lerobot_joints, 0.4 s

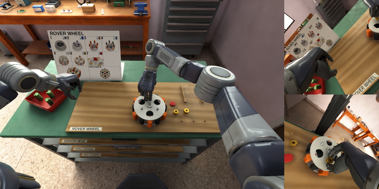R joints -3 79 -84 26 107 -108 -132, 517 -35 98, 0 0 -100, -95 30 0, 22, tips 15 27 124, 24 63 126, 7 64 125, -10 41 66, -22 39 59. L joints 79 82 -89 110 72 -57 17, 474 299 173, 0 0 -100, -96 26 0, 17, tips 15 -25 124, 15 -69 126, 6 -43 74, -10 -40 66, -21 -39 59. Torso joints 602. Base. Head 0 52. Camera 109 4 636, 61 0 -79, 0 -100 0
{"right_j1.pos": -2.7, "right_j2.pos": 78.9, "right_j3.pos": -84.3, "right_j4.pos": 25.5, "right_j5.pos": 107.2, "right_j6.pos": -108.1, "right_j7.pos": -131.9, "right_grip.pos": 22, "right_thumb_x.pos": 15.4, "right_thumb_y.pos": 26.7, "right_thumb_z.pos": 124.0, "right_index_x.pos": 24.3, "right_index_y.pos": 62.7, "right_index_z.pos": 125.6, "right_middle_x.pos": 6.8, "right_middle_y.pos": 63.8, "right_middle_z.pos": 125.1, "right_ring_x.pos": -10.1, "right_ring_y.pos": 40.5, "right_ring_z.pos": 66.2, "right_little_x.pos": -21.6, "right_little_y.pos": 38.9, "right_little_z.pos": 59.2, "left_j1.pos": 79.4, "left_j2.pos": 82.5, "left_j3.pos": -89.4, "left_j4.pos": 109.5, "left_j5.pos": 72.4, "left_j6.pos": -57.3, "left_j7.pos": 17.4, "left_grip.pos": 17, "left_thumb_x.pos": 14.6, "left_thumb_y.pos": -24.8, "left_thumb_z.pos": 124.0, "left_index_x.pos": 15.4, "left_index_y.pos": -69.3, "left_index_z.pos": 125.8, "left_middle_x.pos": 6.1, "left_middle_y.pos": -43.4, "left_middle_z.pos": 74.3, "left_ring_x.pos": -10.0, "left_ring_y.pos": -40.3, "left_ring_z.pos": 66.0, "left_little_x.pos": -21.5, "left_little_y.pos": -39.0, "left_little_z.pos": 59.5, "t1.pos": 602.3, "forward.pos": 0.0, "left.pos": 0.0, "turn_left.pos": 0.0, "pan.pos": 0.1, "tilt.pos": 52.0}

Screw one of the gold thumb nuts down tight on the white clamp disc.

{"right_j1.pos": 20.3, "right_j2.pos": 73.4, "right_j3.pos": -82.6, "right_j4.pos": 57.1, "right_j5.pos": 108.5, "right_j6.pos": -79.8, "right_j7.pos": -80.9, "right_grip.pos": 4, "right_thumb_x.pos": 16.4, "right_thumb_y.pos": 45.6, "right_thumb_z.pos": 118.2, "right_index_x.pos": 22.1, "right_index_y.pos": 53.3, "right_index_z.pos": 122.1, "right_middle_x.pos": 5.8, "right_middle_y.pos": 55.8, "right_middle_z.pos": 121.1, "right_ring_x.pos": -10.1, "right_ring_y.pos": 40.5, "right_ring_z.pos": 63.2, "right_little_x.pos": -20.6, "right_little_y.pos": 39.9, "right_little_z.pos": 57.1, "left_j1.pos": 79.5, "left_j2.pos": 82.3, "left_j3.pos": -89.5, "left_j4.pos": 109.4, "left_j5.pos": 72.3, "left_j6.pos": -57.1, "left_j7.pos": 17.3, "left_grip.pos": 17, "left_thumb_x.pos": 14.5, "left_thumb_y.pos": -24.9, "left_thumb_z.pos": 124.0, "left_index_x.pos": 15.3, "left_index_y.pos": -69.0, "left_index_z.pos": 125.7, "left_middle_x.pos": 6.0, "left_middle_y.pos": -43.5, "left_middle_z.pos": 74.6, "left_ring_x.pos": -10.1, "left_ring_y.pos": -40.5, "left_ring_z.pos": 66.0, "left_little_x.pos": -21.3, "left_little_y.pos": -39.1, "left_little_z.pos": 60.0, "t1.pos": 603.0, "forward.pos": 0.1, "left.pos": 0.0, "turn_left.pos": 0.0, "pan.pos": 0.2, "tilt.pos": 52.0}
